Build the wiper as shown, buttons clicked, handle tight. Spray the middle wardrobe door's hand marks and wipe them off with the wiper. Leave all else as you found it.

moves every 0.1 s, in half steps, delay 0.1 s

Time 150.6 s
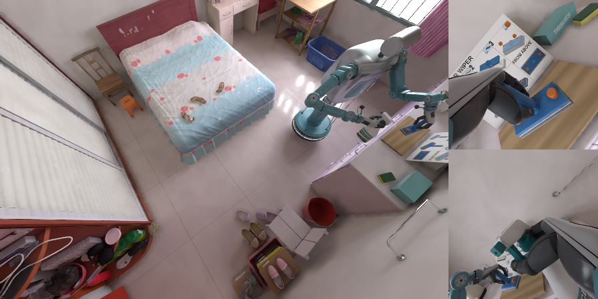C566 R769759418597499524524494403033t514520623i519574625m504563624e655764471 L864796429502600495462506592021t514474624i520437625m504438625e858792511

R571500432500516502500 L499502512504484500500
R571500430500516502500e575524445 L496502514504484500500e504498500
R571500430500516502500e578524451 L499502512504484500500e510496503
R571500432500516502500e582518456 L499502510504484502500e508496501
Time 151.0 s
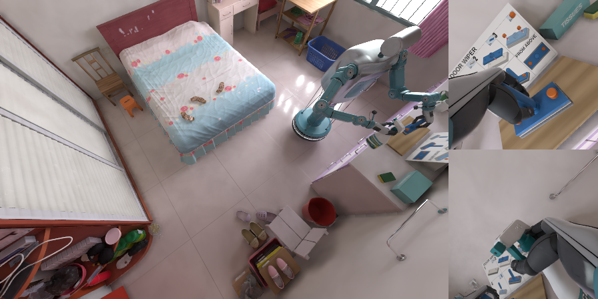C566 R785760402599499514514495401033t513520623i519574625m504563624e670768458 L864796431501600497451503587021t514474624i520437625m504438625e857793511

R571498432500516502500 L499502510502484502500e502498500
R571498430502516502500 L499504510502484500500
R571496430500516500500 L499506510502488500500
R569498432500516500500 L499512510502492500500
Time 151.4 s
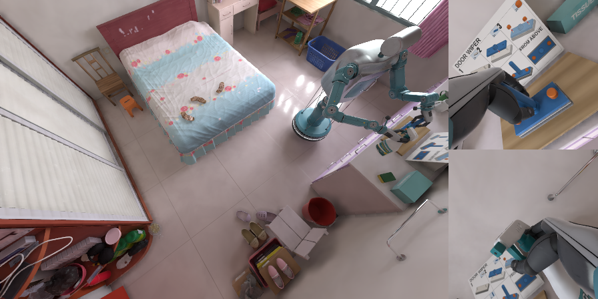C566 R800760387600499503503497400033t513520623i519574625m504563624e688771449 L864797433500600499441501581021t514474624i520437625m504438625e858793511

R569498432500516502500 L497516508502496500500
R571500432502516502500 L497518506
R562510441502516500500 L500520502
R546524455500514500500 L500522502
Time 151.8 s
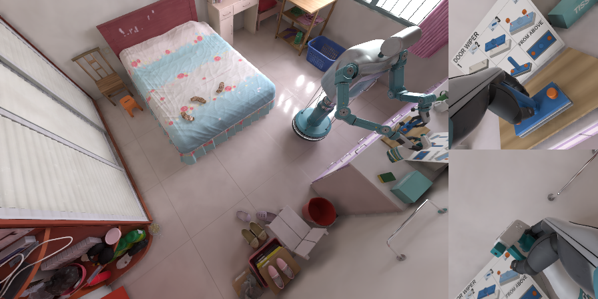C566 R815761372600499493493498400033t513520623i520574625m504563624e710771444 L863801434500600500439500579021t514474624i520437625m504438625e857794513

R525538473500510502500 L500522502
R509546489500506502500 L500520502
R500542498 L500516502
R500530502500502500500 L500514502
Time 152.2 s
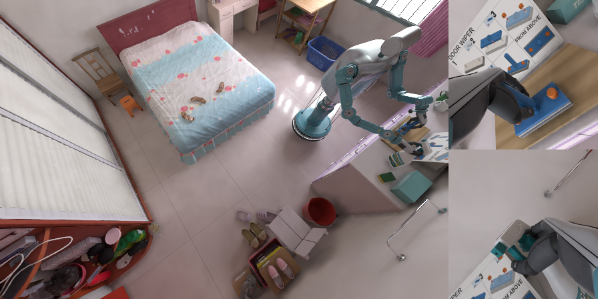C566 R820771367599500487487498401033t513520623i520574625m504563624e724775447 L864806435500600500439500579021t514474624i520437625m504438625e856796515

R500514502
Lt503468487
L498498500
hold
